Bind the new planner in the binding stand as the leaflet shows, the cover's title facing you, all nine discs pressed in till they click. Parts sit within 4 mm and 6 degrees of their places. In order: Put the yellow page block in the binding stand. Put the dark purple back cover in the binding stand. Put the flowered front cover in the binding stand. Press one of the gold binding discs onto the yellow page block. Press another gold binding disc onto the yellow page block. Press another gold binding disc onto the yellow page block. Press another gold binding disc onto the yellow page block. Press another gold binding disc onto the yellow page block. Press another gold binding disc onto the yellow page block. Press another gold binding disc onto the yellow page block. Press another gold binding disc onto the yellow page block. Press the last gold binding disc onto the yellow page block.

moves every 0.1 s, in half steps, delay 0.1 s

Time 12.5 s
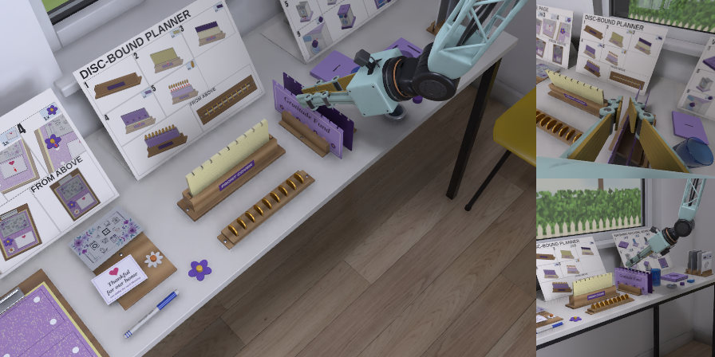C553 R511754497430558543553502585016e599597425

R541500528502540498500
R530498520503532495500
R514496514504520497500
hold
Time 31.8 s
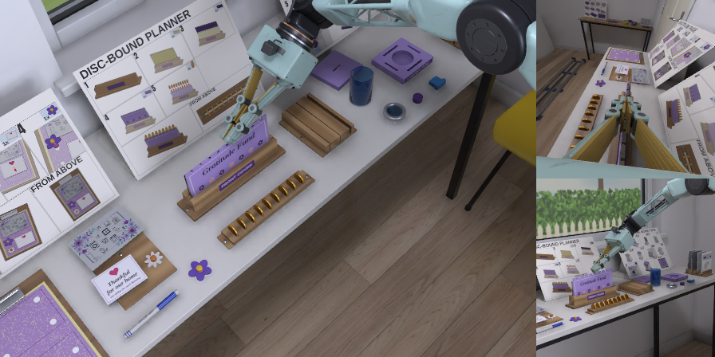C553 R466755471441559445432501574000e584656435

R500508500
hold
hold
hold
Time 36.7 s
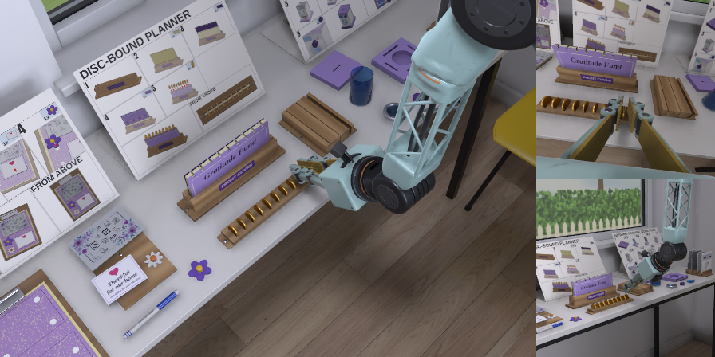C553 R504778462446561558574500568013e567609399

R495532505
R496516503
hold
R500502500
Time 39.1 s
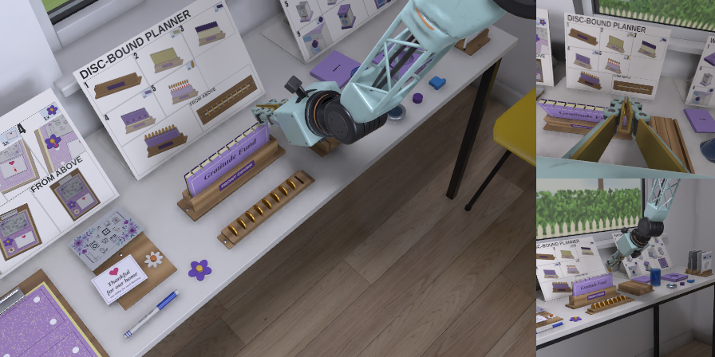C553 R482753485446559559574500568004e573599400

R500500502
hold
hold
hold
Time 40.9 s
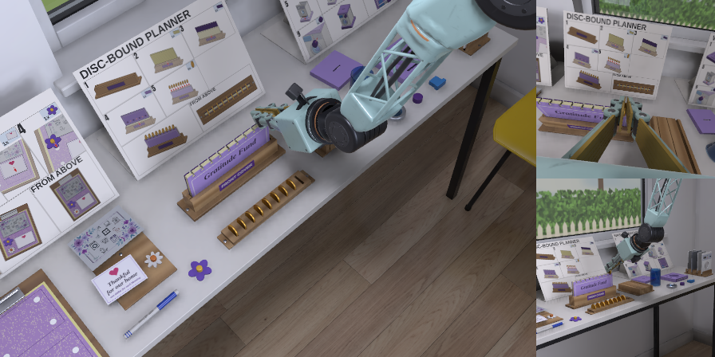C553 R482757486444557560574500568004e571604401

hold
R500510500
R500502500498500498510
R500500500498500498507
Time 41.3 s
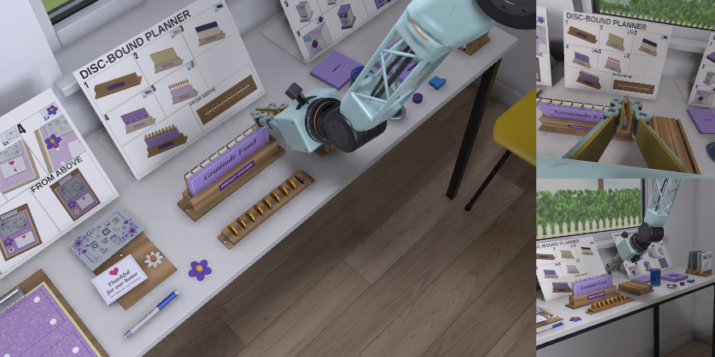C553 R482757486445558560574500568004e572604401

hold
hold
R502498498
R514490484
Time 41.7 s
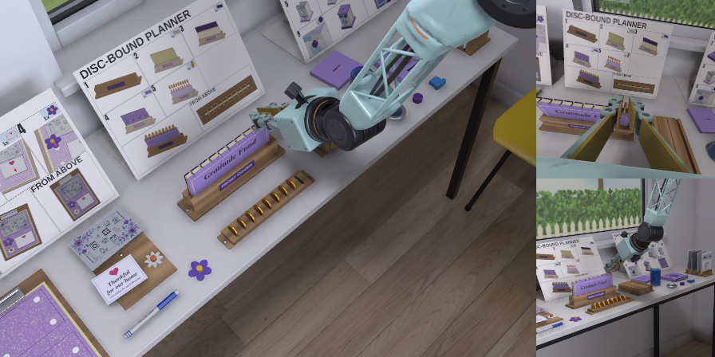C553 R482757485445558560574500568013e572603401

R529488467
R540506447
R542536436500500498500
R539556431
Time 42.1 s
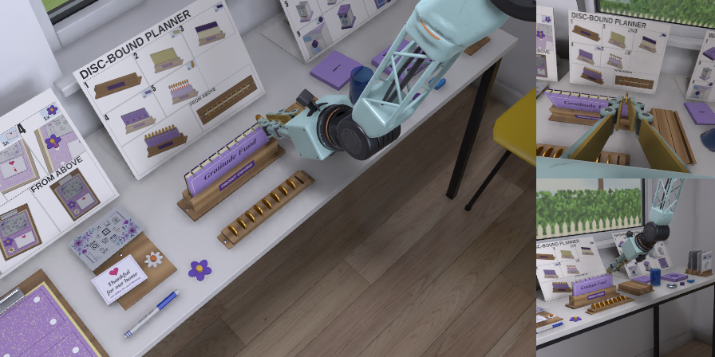C553 R488757477445558559573500568013e573599399

R537562429498500498500
R535566431497500496500
R534564436
R526548449
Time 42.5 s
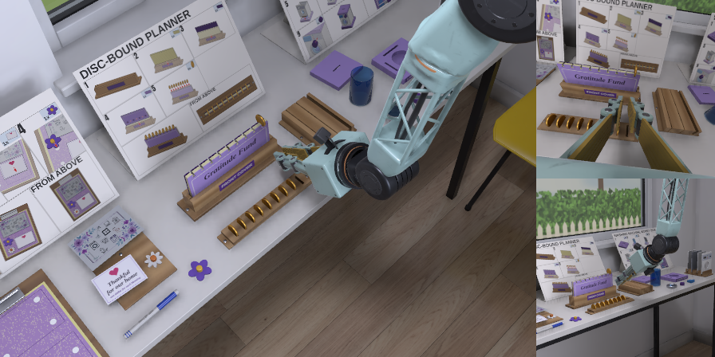C553 R497770463445560559573500568013e568604396

R517534467498500498500
R510516484
R503504495
hold
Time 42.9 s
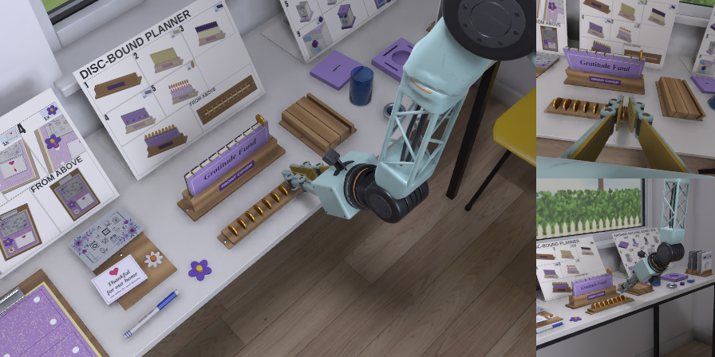C553 R500776456446560559573500568013e564609395

hold
R497516505
R493532507
R491540509
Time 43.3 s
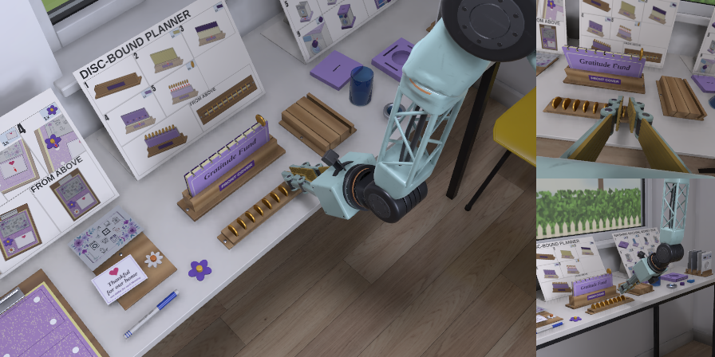C553 R499778457446561558573500568013e564610395

R495532507
R496518503
hold
hold
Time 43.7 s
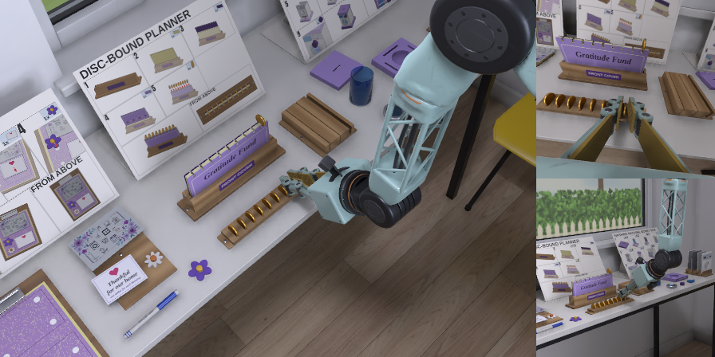C553 R498783458446560558573500568013e562616397

R500502500500500500487
hold
hold
hold
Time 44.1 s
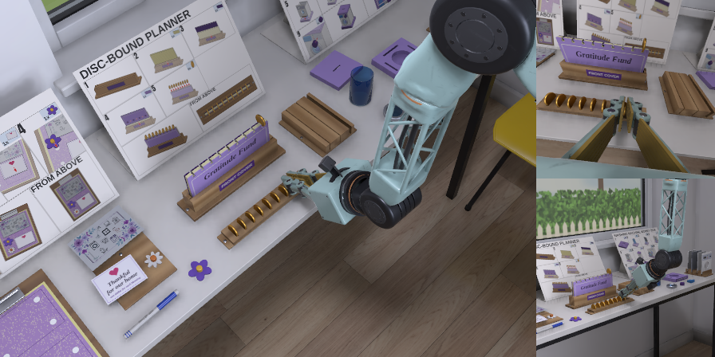C553 R498784458446560558573500568005e562616397

R500496500
R498480502
R495458505
R483442519
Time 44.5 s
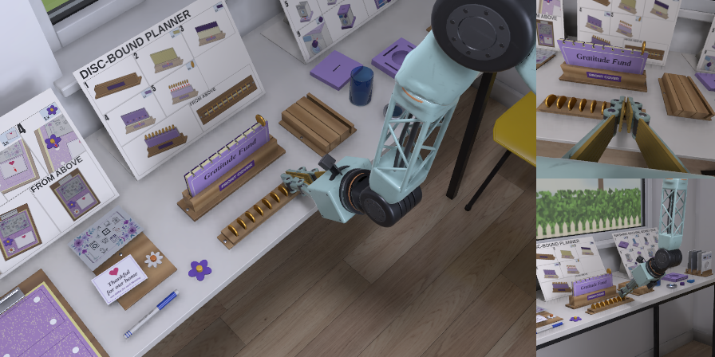C553 R498781458446560559573500568004e562615396

R471432533500500500500
R462428543
R459424545502500502500
R459426545
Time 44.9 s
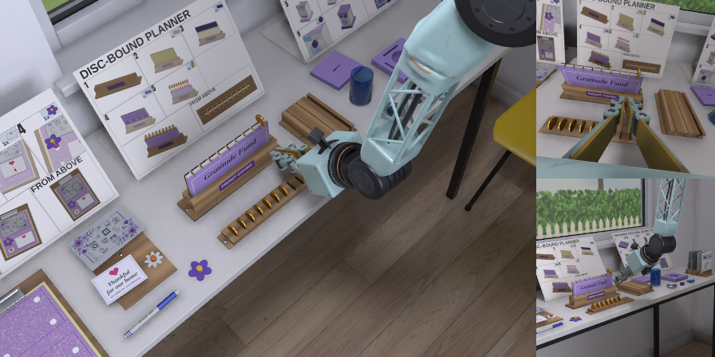C553 R492766466446560559573500568004e567605395

R457430547503500504500
R455446548
R453468550
R462490543
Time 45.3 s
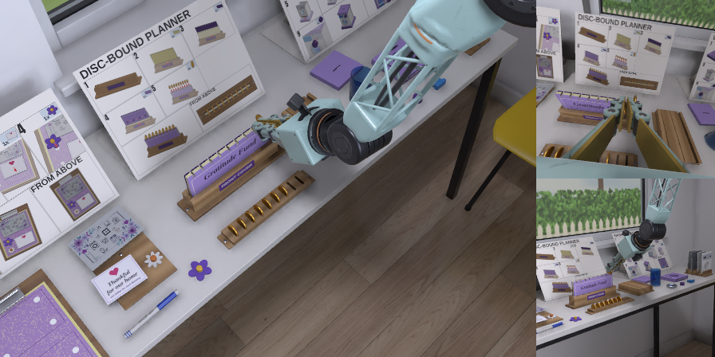C553 R482753476445559559574500568004e570598395

R475502530
R488504514
hold
R502500500
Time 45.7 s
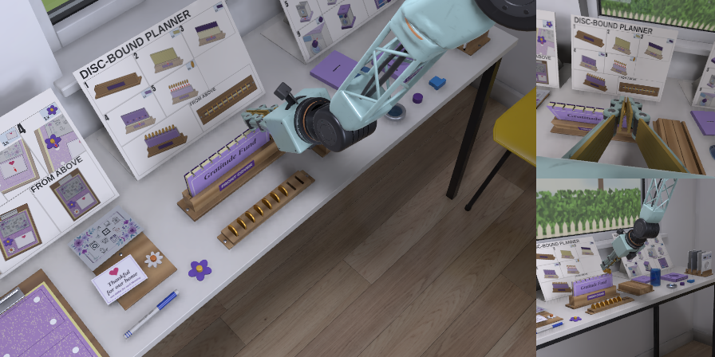C553 R477753481445559559573500568004e570600397

hold
hold
hold
R500506500
R500514500
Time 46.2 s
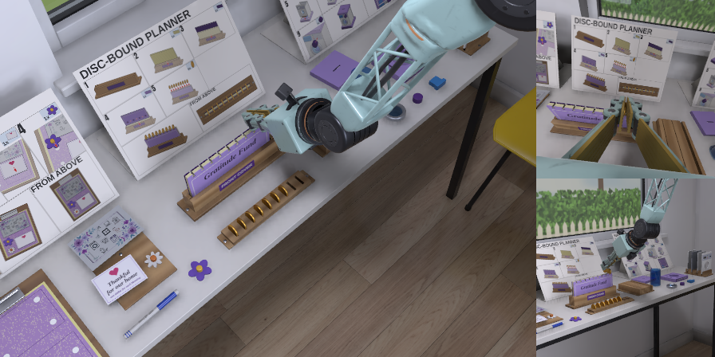C553 R477753481445558560573500568004e570601397

R500522500
R500524500
R500520500
R502518500
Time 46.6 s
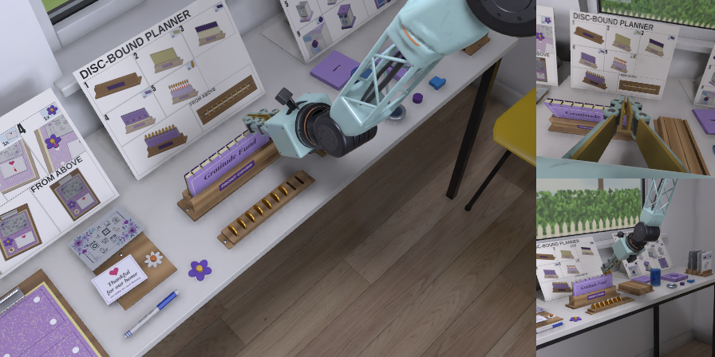C553 R477757481445558560573500568004e569604398

hold
hold
R502510500
R500502500498500498510
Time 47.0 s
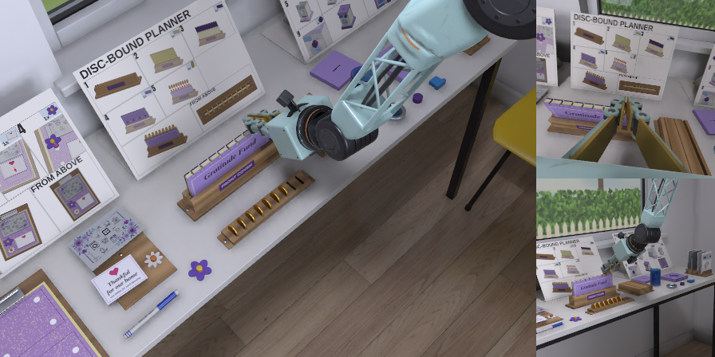C553 R477757481444557560573500568004e569604398

R500502500500500498507
hold
hold
R504500499
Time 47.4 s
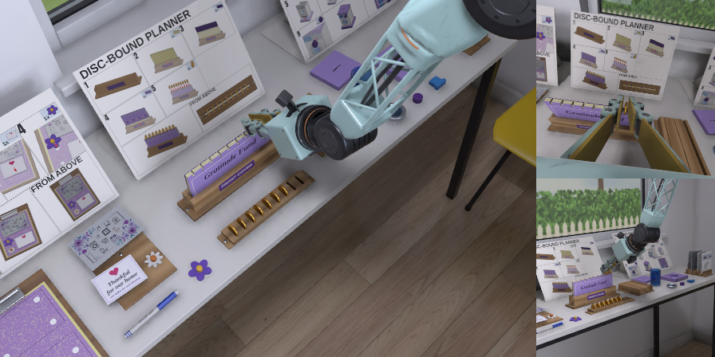C553 R477757481445558560573500568013e569604398

R516492485
R529488469
R538506449498500500500
R540534435498500498500
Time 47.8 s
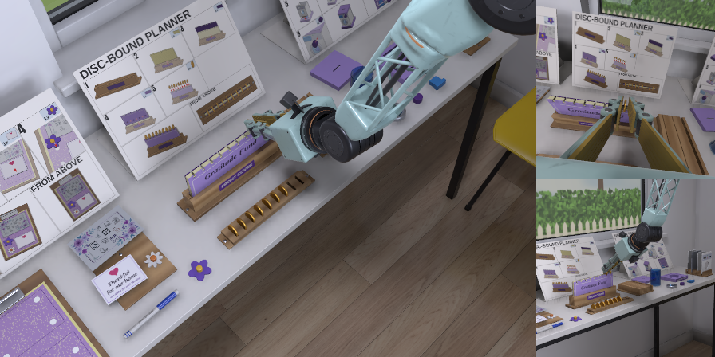C553 R481756478444558560573500568013e570601396

R539556431
R537562429500502498500
R535566431497502496500
R532562436497500496500
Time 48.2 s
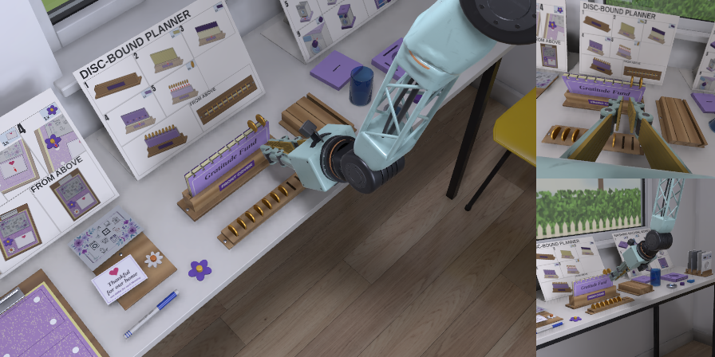C553 R489765464445559559573500568013e566603393

R526546449
R517534465
R510516484
R503504495
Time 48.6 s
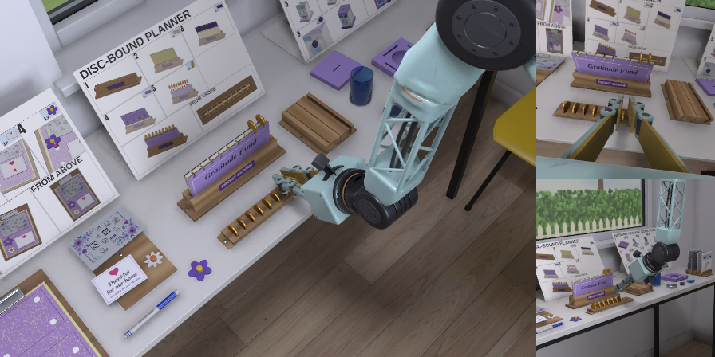C553 R495775453445560559573500568013e561609390

R500500500498500498500
R498500500
hold
hold
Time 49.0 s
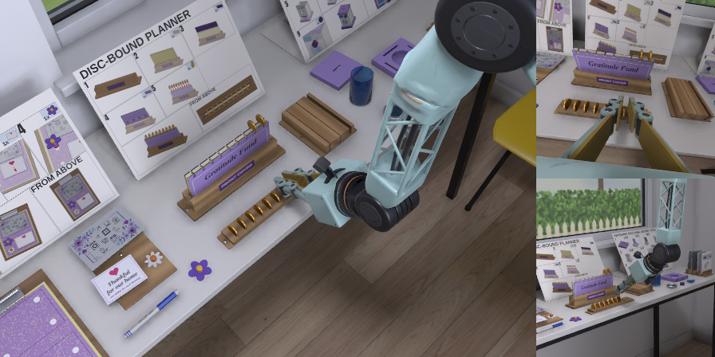C553 R495776452446560559573500568013e561609390

hold
R496516503
R493534507
R493540509
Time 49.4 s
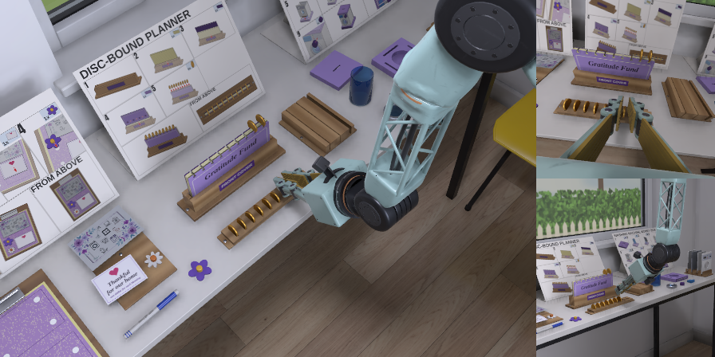C553 R495777452446561558573500568013e561610390

R495532507
R496516503
hold
hold
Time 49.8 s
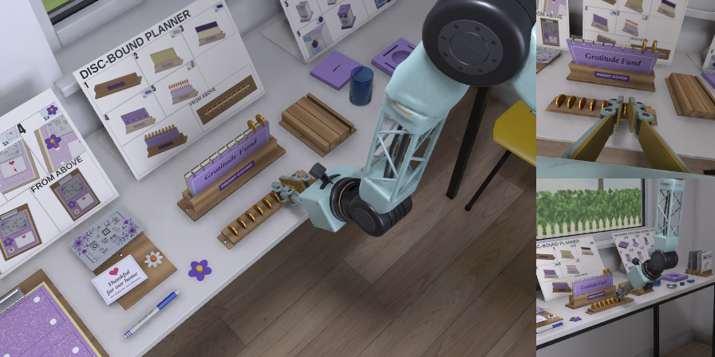C553 R493783454446560558573500568013e559616392

R500502502500500500487
hold
R500502500
hold
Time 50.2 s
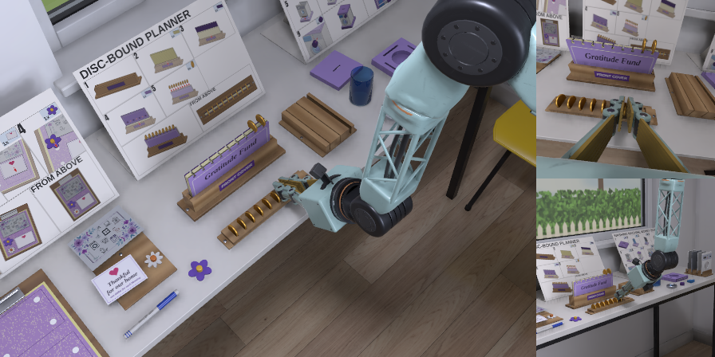C553 R494784454446560558573500568005e559617392

R500498500
R500480502
R495460505
R483440519
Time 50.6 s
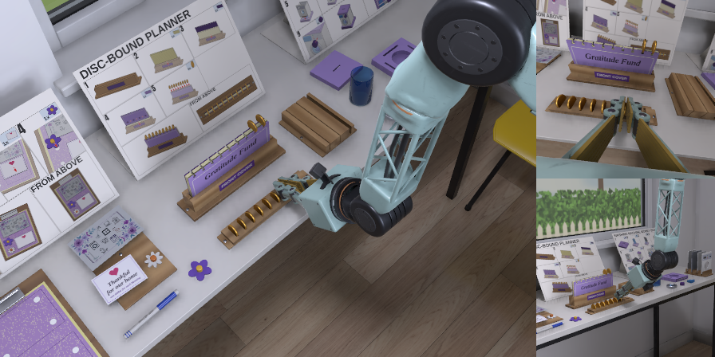C553 R493782454446560559573500568004e559616392

R469432535500500500500
R462426543
R459424545502500502500
R459426545502500502500
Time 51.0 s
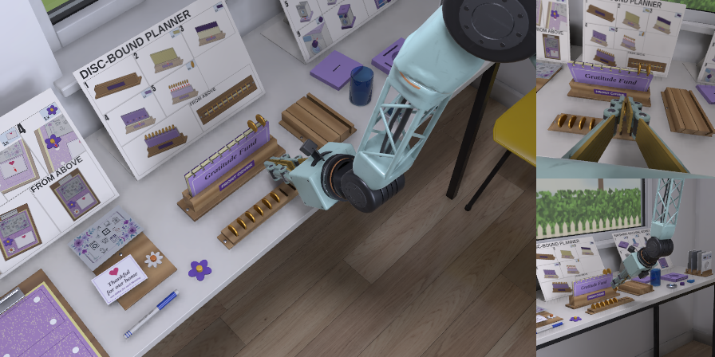C553 R488768460445560559573500568004e564605391

R457430547
R455448548502500502500
R453468548
R462490541
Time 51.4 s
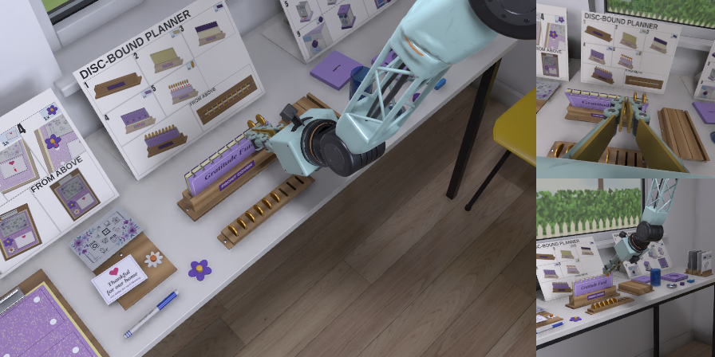C553 R479754470446559559573500568004e568598391

R475500530
R488504516
R497504505
hold
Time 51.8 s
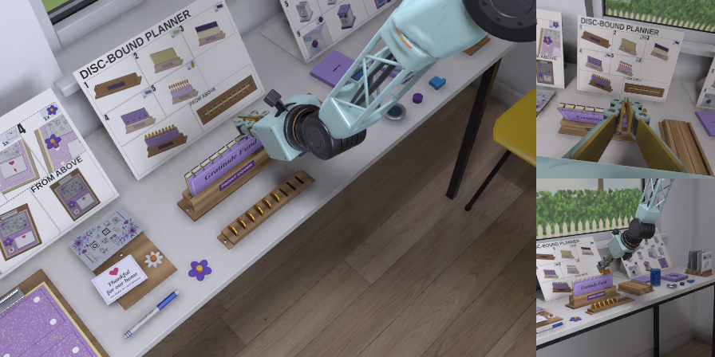C553 R472753477445559560574500568004e567601393

R500502500500500502500
R500502500
hold
hold
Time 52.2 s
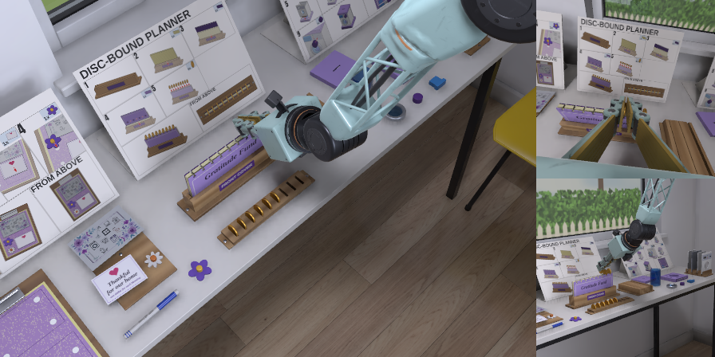C553 R472753477445558560573500568004e567602393

R500506502
R500514502
R500520500
R500522500
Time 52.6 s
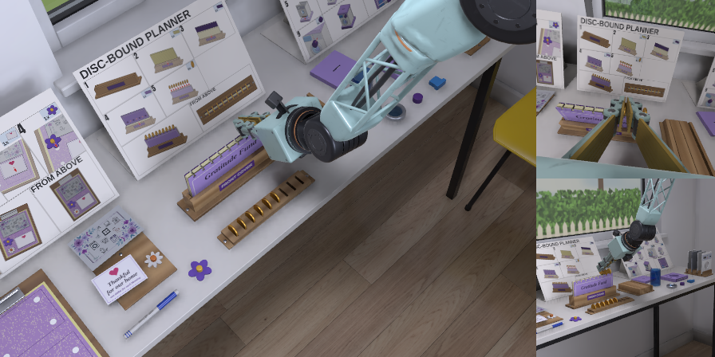C553 R472755477445558560573500568004e567603394

R500520500
R500518500
R502520498
hold
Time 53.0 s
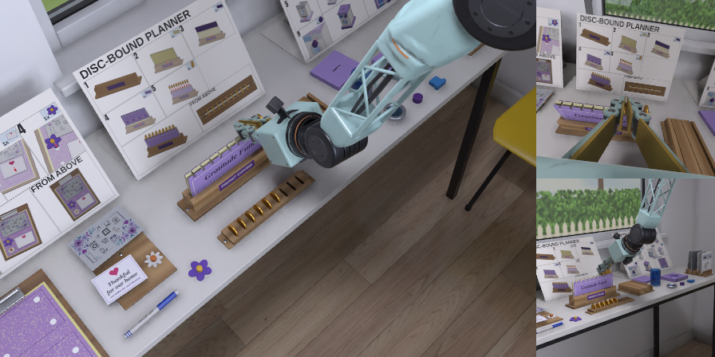C553 R472757477444557560574500568004e566605394

hold
hold
R500510500
R500504500497500496510
R500502500498500498507
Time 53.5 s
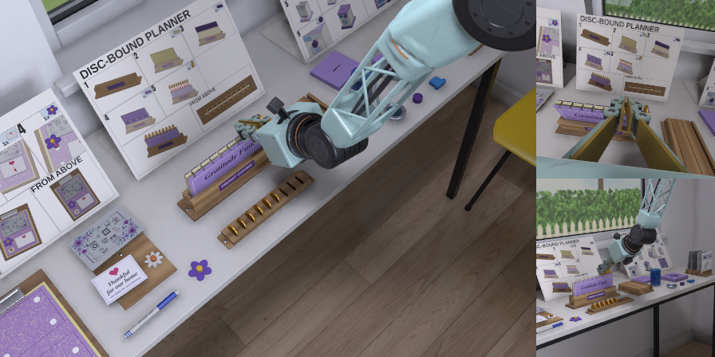C553 R472757477444557560574500568004e566605394

hold
hold
R504500499
R516492485
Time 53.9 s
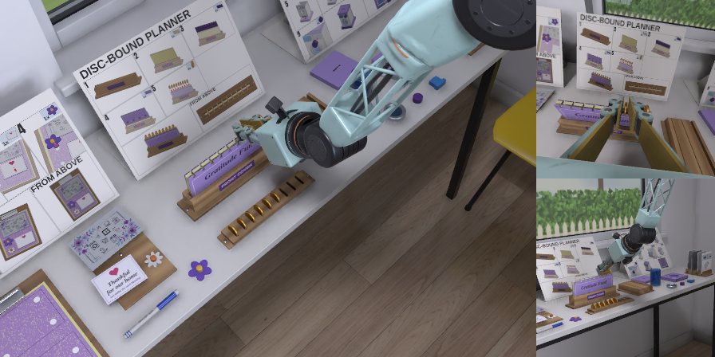C553 R472757477445558560574500568012e566605394

R529488469
R538506449500500498500
R540534435
R539556429500500498500
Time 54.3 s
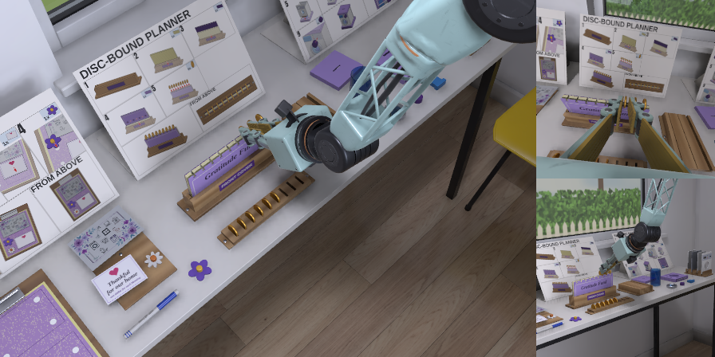C553 R478756471445558560573500568013e567601392

R537562427500500498500
R535566431498500498500
R534562436
R526546449498500498500
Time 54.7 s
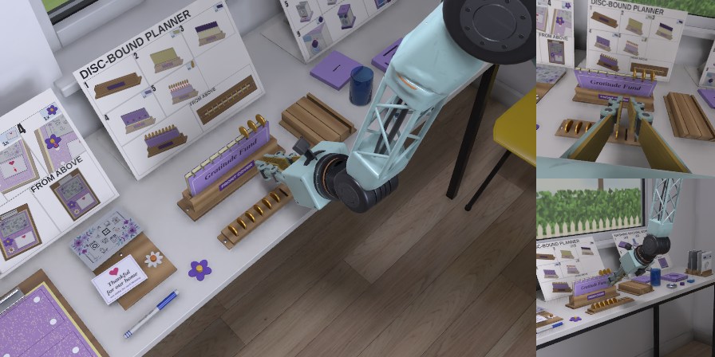C553 R486769456445559559573500568013e561605388

R517532465
R508514485
R503506495
hold
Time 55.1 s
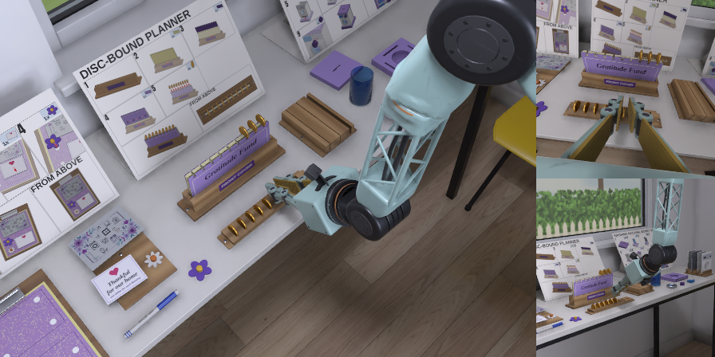C553 R490776448445559559573500568013e558610386

hold
R496516503500500498500
R493534507
R491540508
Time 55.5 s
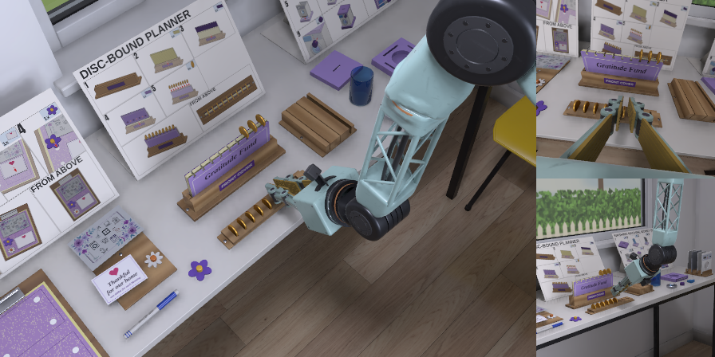C553 R490777448446560559573500568013e558611386

R493530507
R496516503
hold
hold
